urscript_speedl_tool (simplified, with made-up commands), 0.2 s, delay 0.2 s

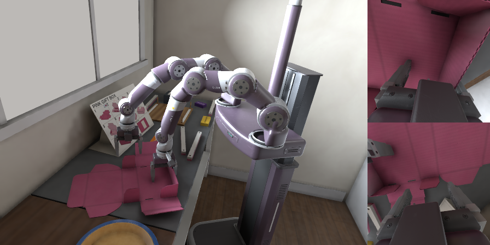R -218 631 954, 2 100 -3, -97 1 -24, 94. L -47 714 879, 1 100 -3, 97 0 24, 87. Base. Camera 1529, 3 44 90, 100 -7 0

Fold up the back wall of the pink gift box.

right: speedl(in_tool([-0.009, 0.032, 0.205, -0.03, 0.00, -0.05]), a=5)
right: rq_move(0)
left: speedl(in_tool([0.000, 0.000, 0.000, 0.00, 0.00, 0.00]), a=5)
left: rq_move(21)
set_base([0.000, 0.000, 0.00])
